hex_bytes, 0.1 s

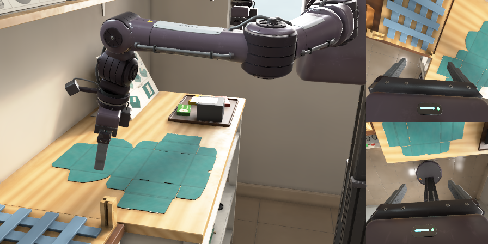R 170 254 1273, 0 100 0, 23 0 97, 110. L -174 422 908, -21 97 13, -3 -14 99, 110. Base. Camera 1534, 1 36 93, 100 -2 0

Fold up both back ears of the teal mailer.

8008008008008008000008579D581C7E082987B000800800800
